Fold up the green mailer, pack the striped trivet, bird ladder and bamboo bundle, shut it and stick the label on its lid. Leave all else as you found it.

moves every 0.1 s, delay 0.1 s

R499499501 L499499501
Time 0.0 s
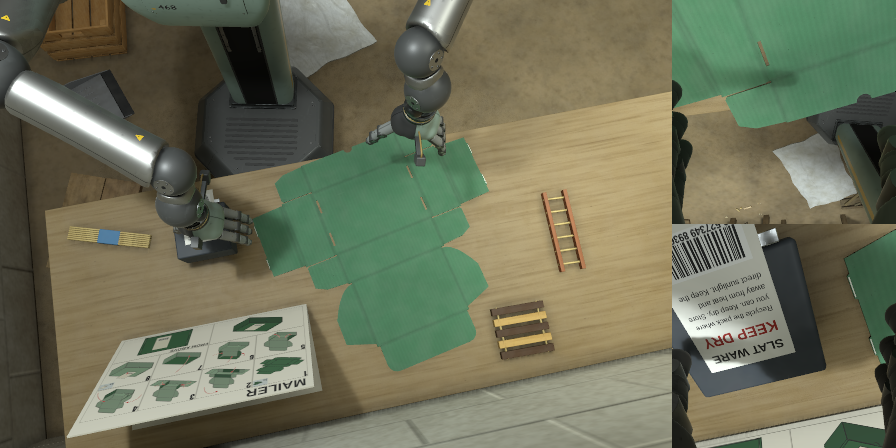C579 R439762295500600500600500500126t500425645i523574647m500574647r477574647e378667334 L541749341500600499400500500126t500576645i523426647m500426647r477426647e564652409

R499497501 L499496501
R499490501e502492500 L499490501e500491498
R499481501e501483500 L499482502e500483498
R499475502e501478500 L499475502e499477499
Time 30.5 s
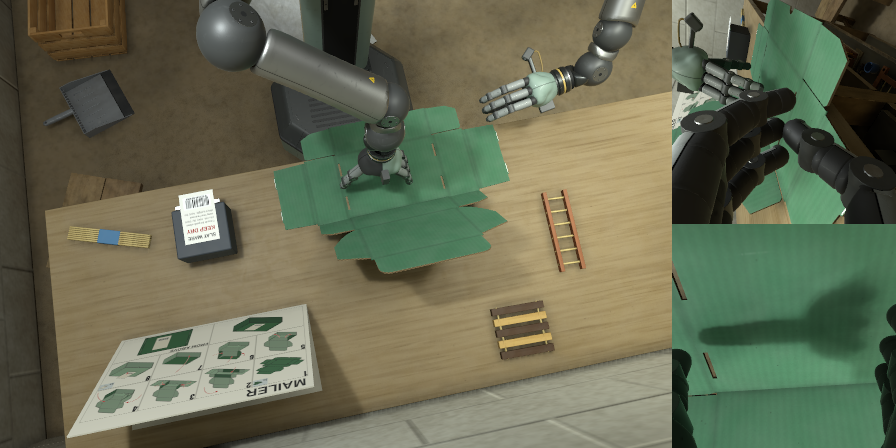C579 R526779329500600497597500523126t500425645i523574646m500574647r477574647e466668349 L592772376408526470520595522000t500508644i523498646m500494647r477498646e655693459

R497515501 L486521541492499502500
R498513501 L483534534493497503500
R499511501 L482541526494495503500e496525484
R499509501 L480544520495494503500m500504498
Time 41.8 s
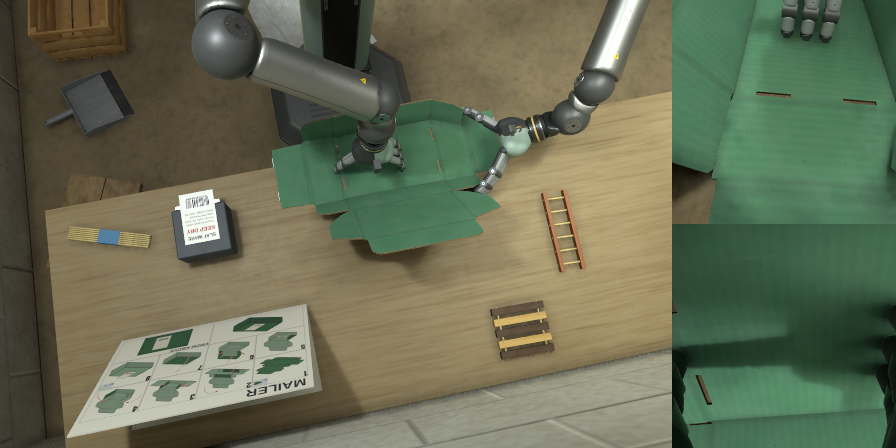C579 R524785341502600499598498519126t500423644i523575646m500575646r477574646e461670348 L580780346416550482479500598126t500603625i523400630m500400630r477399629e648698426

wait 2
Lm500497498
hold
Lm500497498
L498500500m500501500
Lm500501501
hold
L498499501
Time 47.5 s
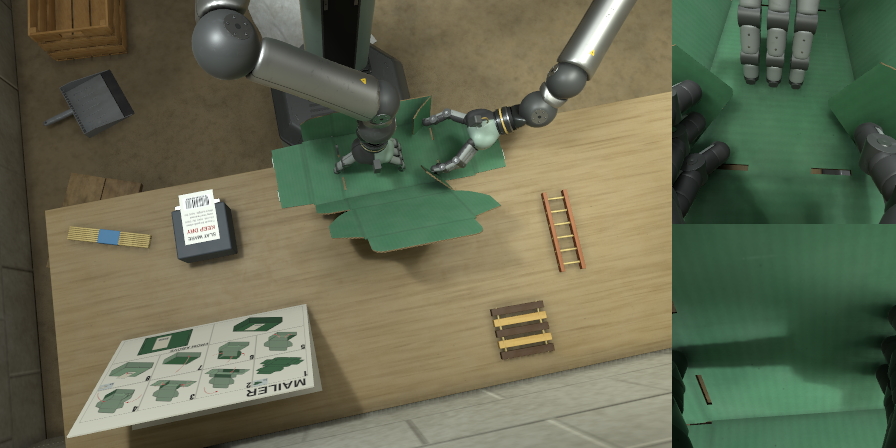C579 R524785341502600499598498519126t500423644i523575646m500575647r477574646e461670348 L560778349415550483480500598106t500561645i523436646m500437648r477449646e647700424

L486500498t500504498i500503500
L491500499i500505500m500498498
Li500504500m500498499r500499500
Lt500498500m500502500
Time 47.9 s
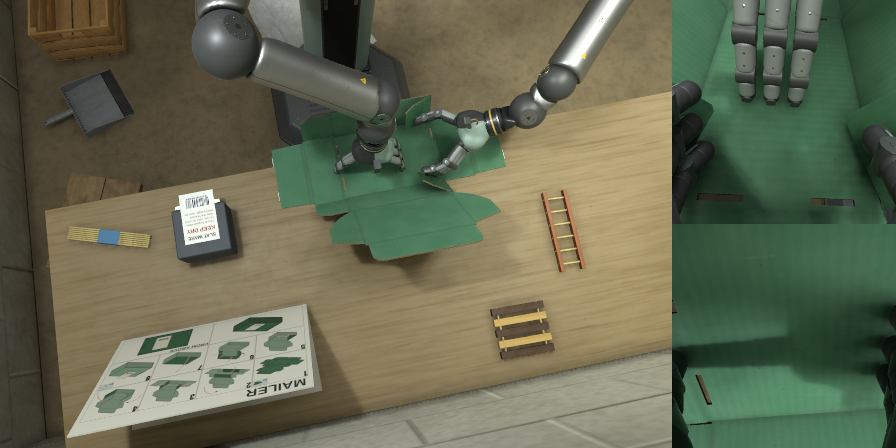C579 R524785341502600499598498519126t500423644i523575646m500575647r477574646e461670348 L556778349415550483480500598110t500564644i523439646m500436646r477442646e646701422

Lt500498501
Lt500493502i500503501m500504501r500502500
Lt500489502i500505501m500506501r500505500
Lt500486502i500507501m500507501r500506501
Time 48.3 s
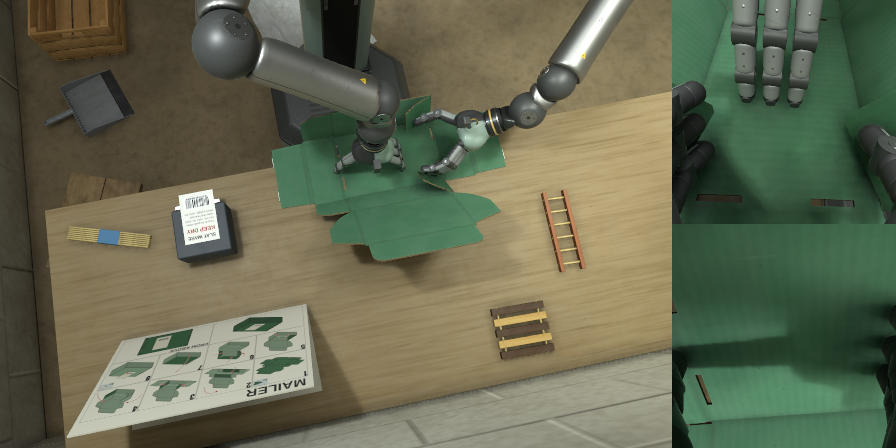C579 R524785341502600499598498519126t500423644i523575646m500575646r477574646e461670348 L556778349415550483480500598100t500558645i523443647m500440647r477444646e646701422

L499500499t500490501
Lt500495500i500502500r500501500
L499500500t500501500i500499500r500498500
Lt500505500i500498500r500497500
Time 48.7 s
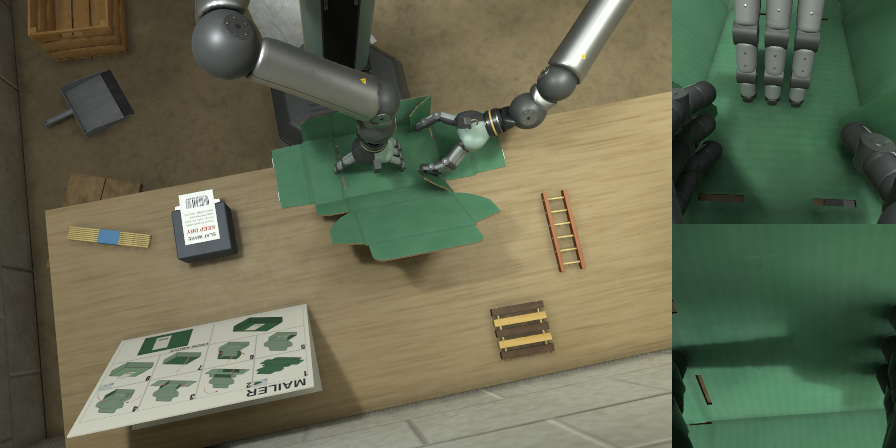C579 R524785341502600499598498519126t500423644i523575646m500575647r477574646e461670348 L556778349415550483480500598086t500549646i523447647m500445647r477447647e646701422

Lt500506500i500497500m500499500r500497500
Lt500506500m500498500r500497500
Lt500505499i500498500
L505499501t500509498i500493499m500493499r500492499
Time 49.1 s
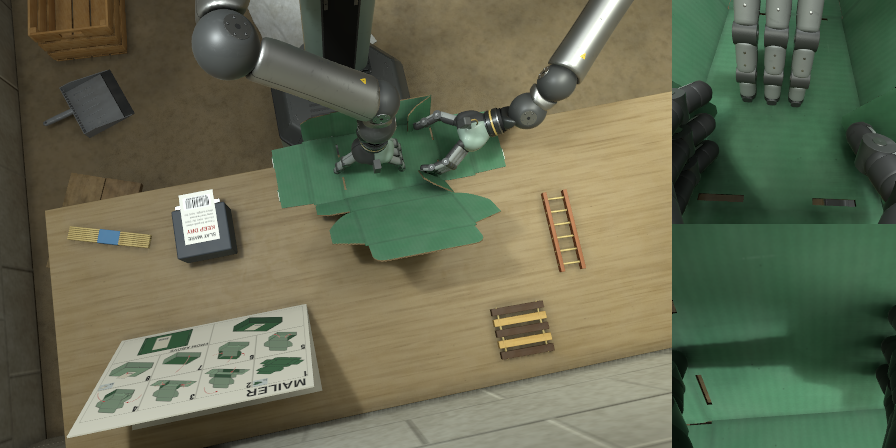C579 R524785341502600499598498519126t500423644i523575646m500575646r477574646e461670348 L556778349415550483480500598092t500554646i523444647m500444647r477445647e646701422

L514498503t500527493i500475494m500475494r500474494e504494505
L525497505t500539485i500463487m500463487r500464488e506492508
L533497506t500540481i500465484m500465484r500467487e508490514
L537496507t500532479i500478488m500478488r500472484
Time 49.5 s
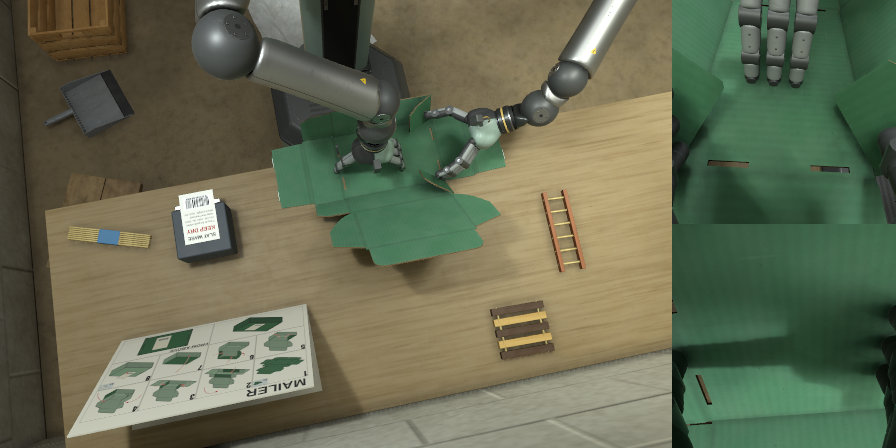C579 R524785341502600499598498519126t500423644i523575646m500575647r477574646e461670348 L566777351415550482479500598126t500587636i523411637m500411637r477413638e649698427

L539496507500501500500t500517487i500487491m500487491
L540496504500503501500t500509493r500492494
L541497502500505502500t500507494
L541497498500508502500
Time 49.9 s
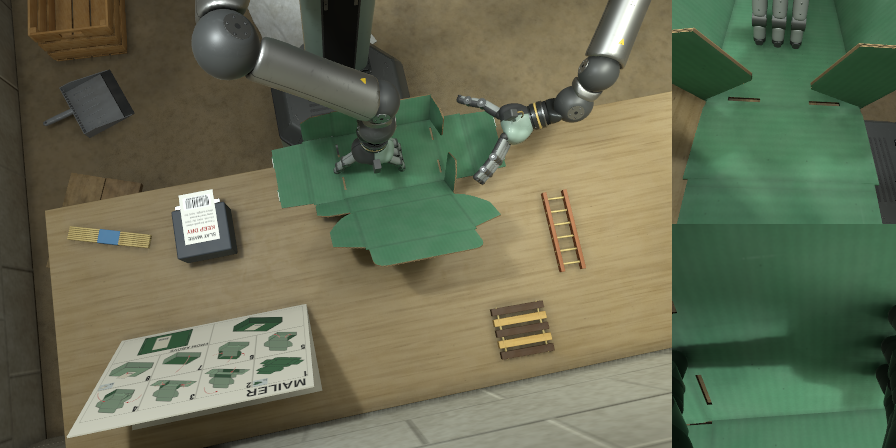C579 R524785341502600499598498519126t500423644i523575646m500575647r477574646e461671348 L584776353414549485483500599126t500600628i523400630m500400630r477398629e651695431

L539498493500511503500
L528501486501515504500
L515503479501518504500
L504504475501520504500
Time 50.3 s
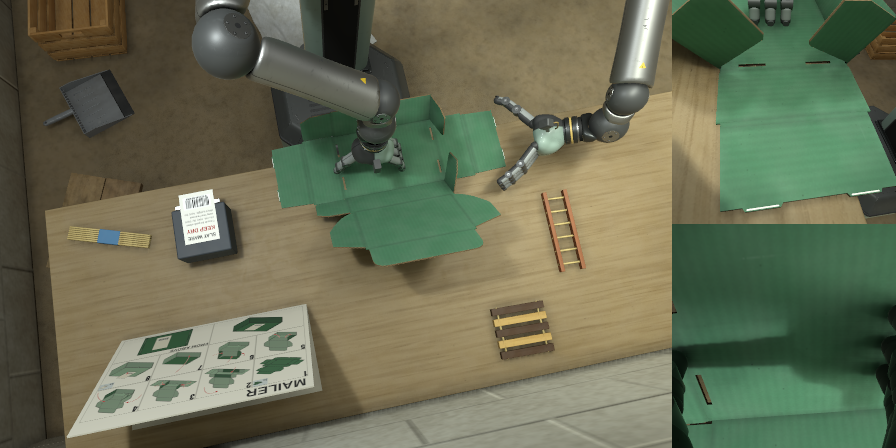C579 R524785341502600499598498519126t500422644i523575646m500575647r477574646e461671348 L598776348410544504504499600126t500603625i523400630m500400630r477398629e642694412

L499504474501520504500e441517435
L496503476500518504500e442530451
L496503483500515503500e448541469
L496503490500510502500
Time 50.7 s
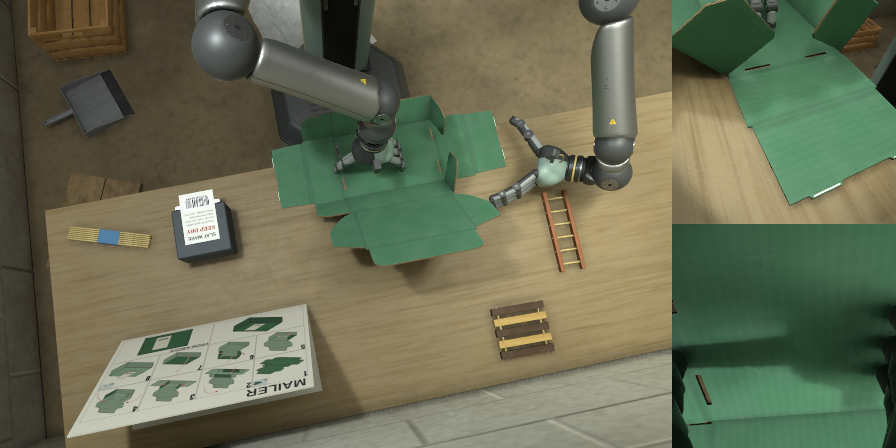C579 R524785341502600499598498519126t500423644i523575646m500575646r477574646e461670348 L598777339412538527529500596126t500603625i523400630m500400630r477398629e620704391

hold
L497500502500501500500
L498499502
hold
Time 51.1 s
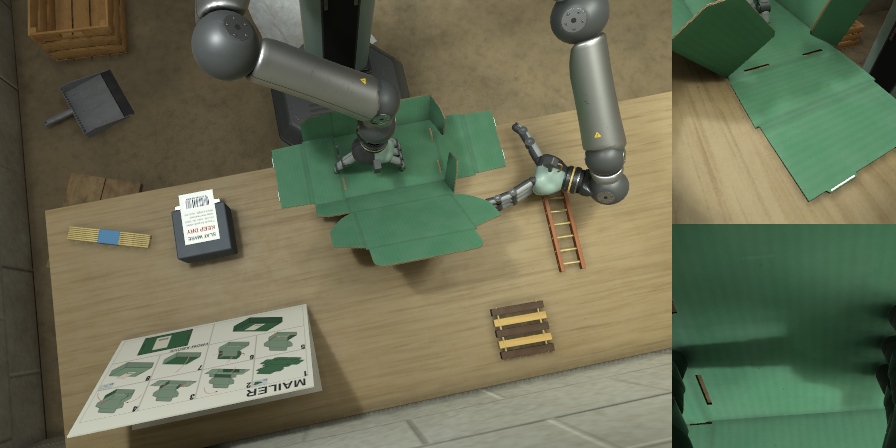C579 R524785341502600499598498519126t500423644i523575646m500575646r477574646e461670348 L598778338413538531533500594126t500603625i523400630m500400630r477398629e615709389

hold
hold
hold
L497498503
hold
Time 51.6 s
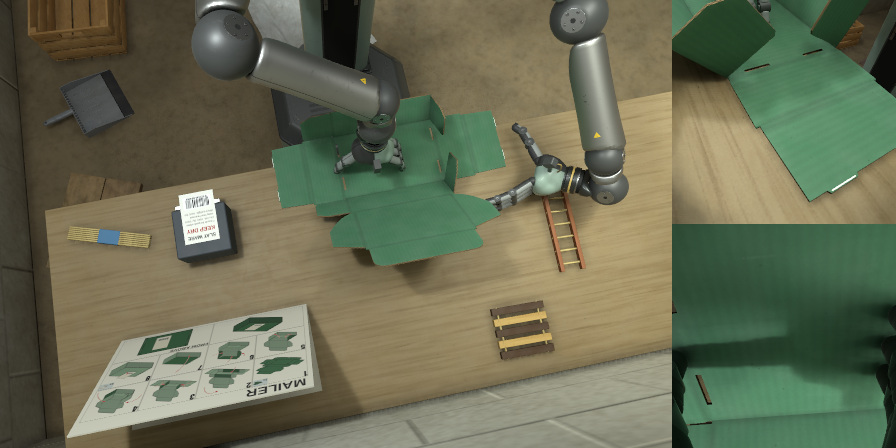C579 R524785341502600499598498519126t500423644i523575646m500575646r477574646e461670348 L597778338413538531533500594126t500603625i523400630m500400630r477398629e615708389

hold
hold
L490500500501501500500
L480502498501501501500e495503499
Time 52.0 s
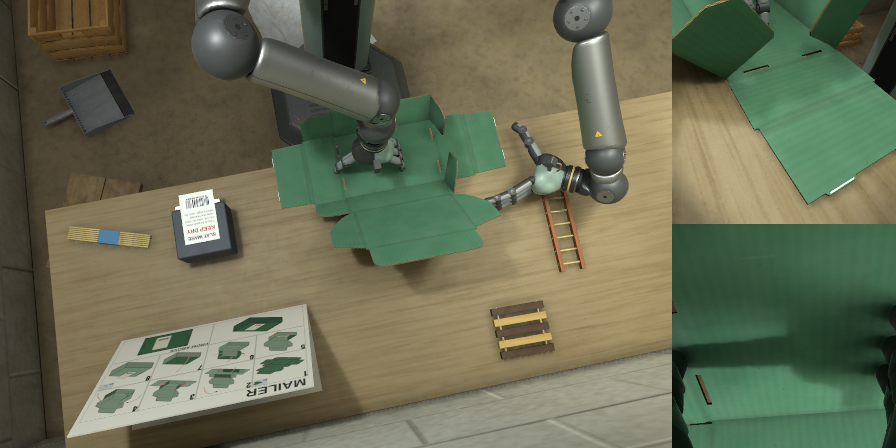C579 R524785341502600499598498519126t500423644i523575646m500575646r477574646e461670348 L596778338413538531534500594126t500603625i523400630m500400630r477398629e615708389

L471503497
L467504496500500501500
L464504498500500501500
L465504502500499501500
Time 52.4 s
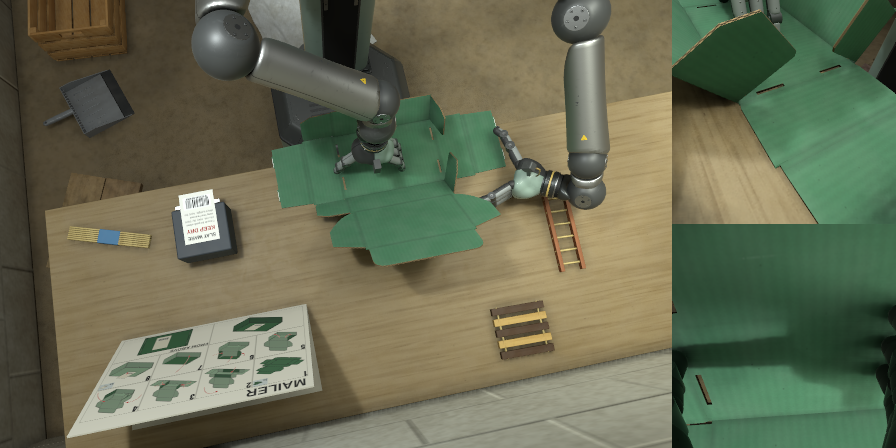C579 R524785341502600499598498519126t500423644i523575646m500575646r477574646e461670348 L583780336412536532535500594126t500603625i523400630m500400630r477398629e614707388

L474503510498495499500
L482502520497492497500
L485501527497491496500
L484501530496490495500i500497498
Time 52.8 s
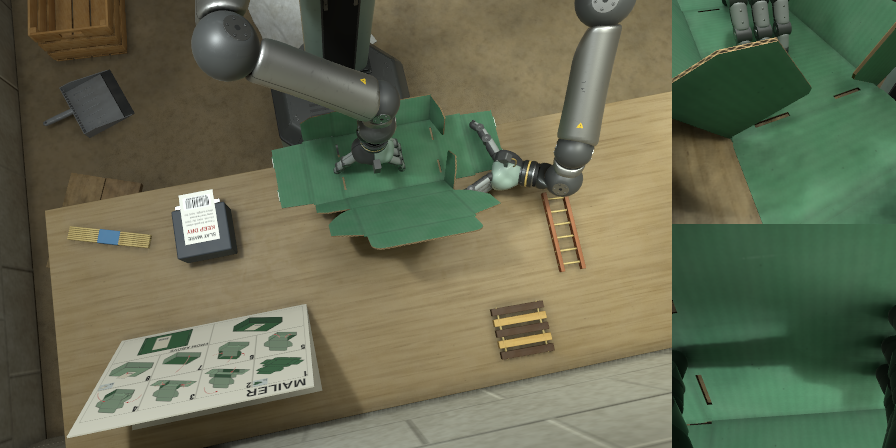C579 R524785341502600499598498519126t500423644i523575646m500575646r477574646e461670348 L573782343411539523525502597126t500603625i523400630m500400630r477398629e628699396

L483501528495488494500
L482502526495486493500
L481502519496484494500
L480502511497482495500
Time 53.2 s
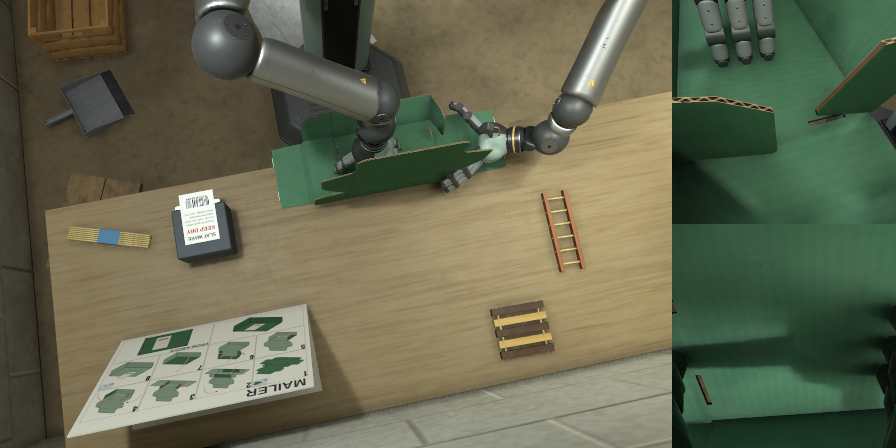C579 R524785341502600499598498520126t500422644i523575646m500575646r477574646e461670348 L566783352412548500504507600126t500603625i523395626m500400630r477398629e643697415

L482501506499484497500i500502502
L484499504499488499500i500503503
L488499503499494500500i500505504
Li500506505
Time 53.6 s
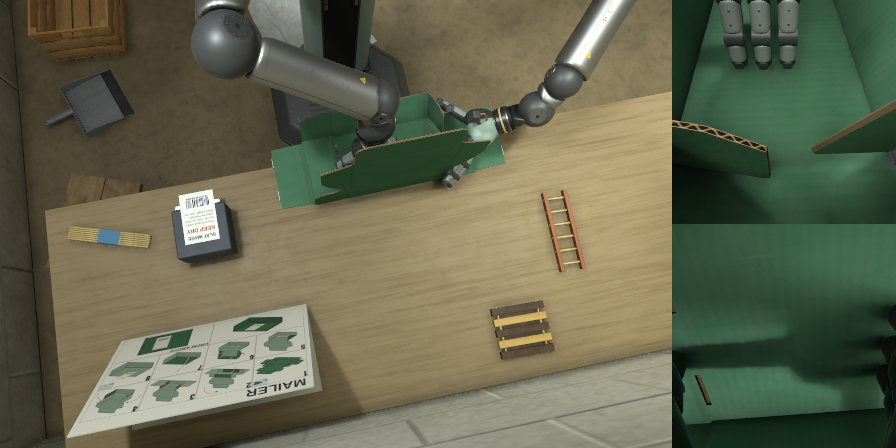C579 R524785341502600499598498521126t500422644i523575646m500575647r477574646e461670348 L562783353415550482483508598126t500603625i523394625m500400630r477398629e647699425

Li500506505
Li500505504
Lt500499501m500501501r500501501
L494500503500502499500t500495504i500502502m500505503r500505503
L494499502t500495505i500501501m500506504r500506504
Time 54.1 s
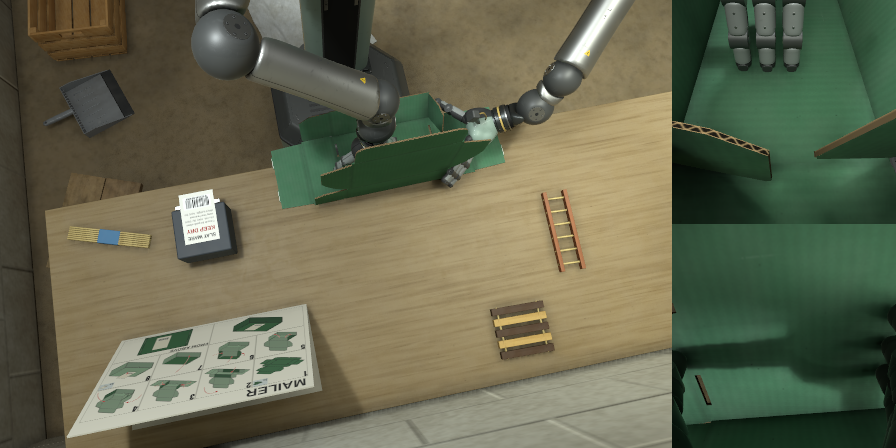C579 R524785341502600499598498521126t500422644i523575646m500575647r477574646e461670348 L562783352415550481482507598126t500602626i523396627m500401631r477399630e648699425

L495498500501501499500t500495504m500505503r500506503
L496496498502501500500t500495504m500505503r500506503
L498495496503501500500t500499500m500505502r500505503
L498495494503500500500t500501500m500505503r500505504
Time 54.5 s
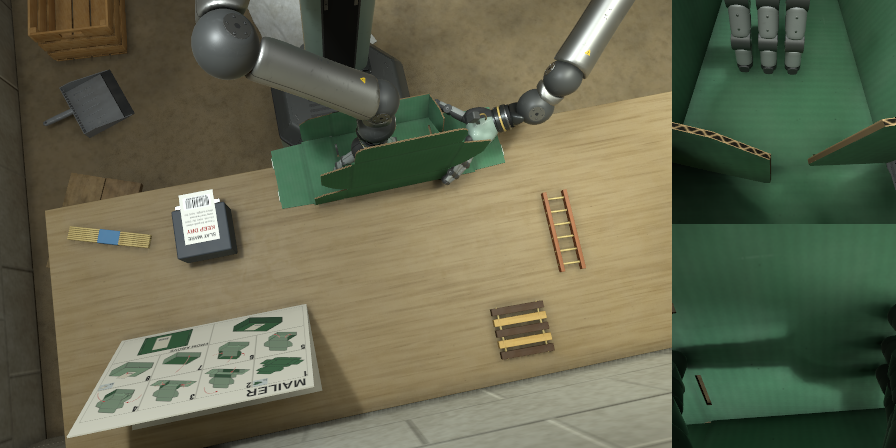C579 R524785341502600499598498521126t500422644i523575646m500575647r477574646e461670348 L562782352415550482481503598126t500597629i523396628m500407635r477407634e647699425

L499496494503499500500m500505503r500505504
L499497496t500501500m500504504r500506504
L499497497501500500500t500499500m500499500r500506504
Lr500506504
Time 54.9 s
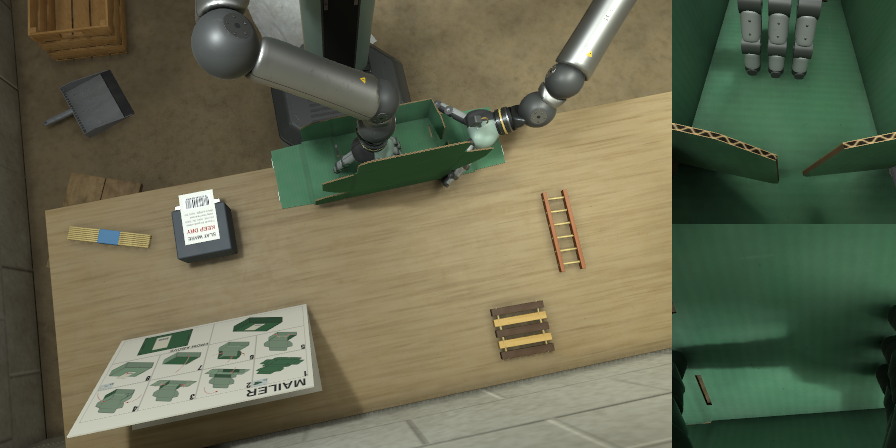C579 R524785341502600499598498521126t500422644i523575646m500575647r477574646e461670348 L562781350415550482480500598126t500600628i523397628m500410637r477414639e647699424

Lr500505503
Lr500505503
Lt500496503i500503502m500506503r500502501
Lt500488508i500507505m500510505r500506502
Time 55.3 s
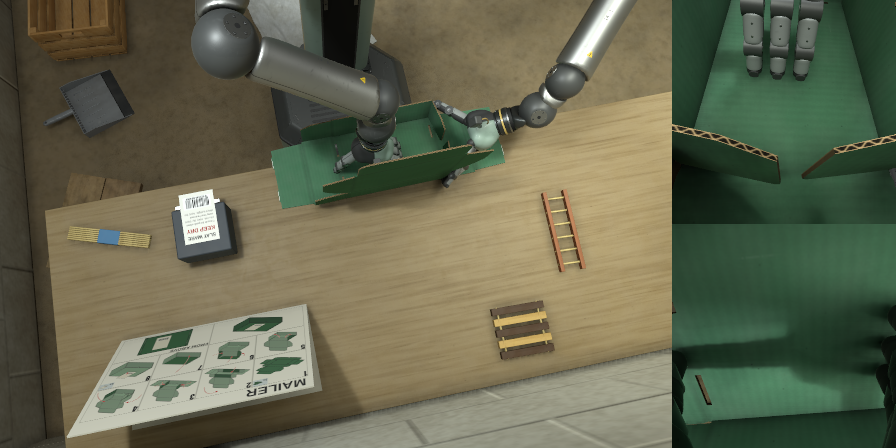C579 R524785341502600499598498521126t500422644i523575646m500575647r477574646e461670348 L562780350415550482480500598126t500600627i523398628m500410637r477417641e647699424

L499501500t500481512i500509507m500514507r500511504
Lt500481512r500512505
L498503501i500507505r500512505
L498504500t500485508i500506503r500513505
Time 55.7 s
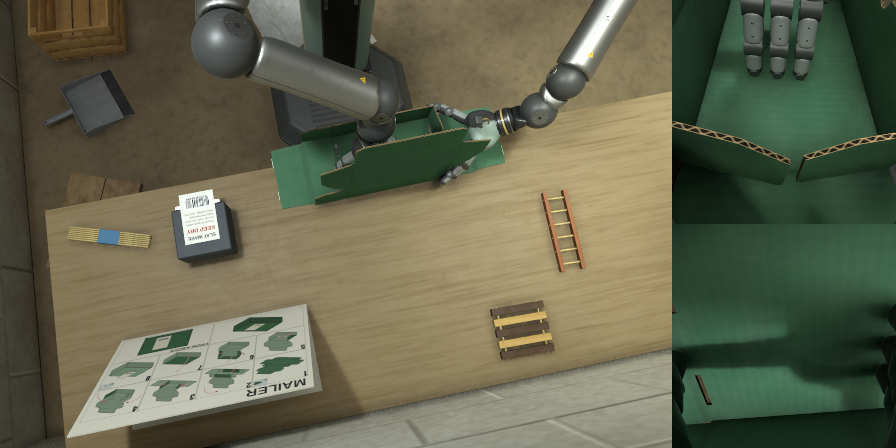C579 R524785341502600499598498521126t500422644i523575646m500575647r477574646e461670348 L563780350415550483480500598126t500592633i523407636m500418641r477420642e647699423

Lt500485508i500505503m500506503r500514506
Lr500514506
Lt500483510i500504502m500508505r500516507
Lm500508504
Ri500499501m500499500r500500501 Li500504502r500517506
R498507503t500501501i500501500m500500499r500501500 Lt500481510i500503501m500509504r500517506
R499500503t500497499i500504498m500504498r500505498
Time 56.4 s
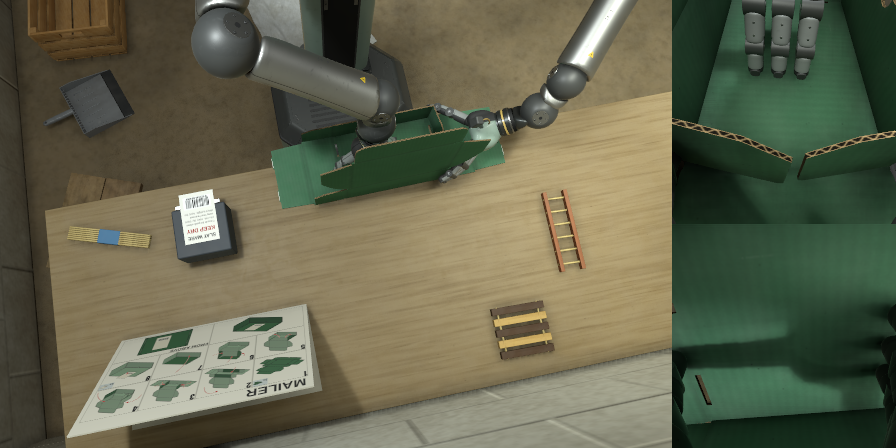C579 R524784341502600499598498521126t500423644i523575646m500574646r477574646e461670348 L563780350415550483480500598126t500593633i523413638m500420642r477421644e647699423

R502489502500501501500t500494496i500507495m500508495r500508495e507491502
R505478501500500502500t500493495i500508495m500508495r500508495 Li500502501r500518506
R501467501
R493462503499500501500t500497498
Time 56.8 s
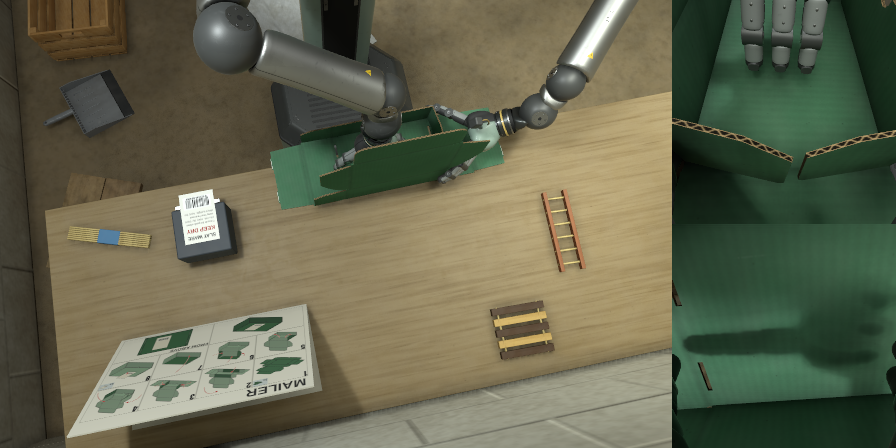C579 R524774342500600499598501521126t500417640i523582641m500582641r477582641e462664350 L563780350415550483480501598126t500593633i523414638m500420642r477421644e647699423

R482461504498500500500m500501500
R472463505496501500500e470472507
R459472503492503499500e460476509
R447485499486506498500e451485510 Lt500482510i500503502m500507504r500519507
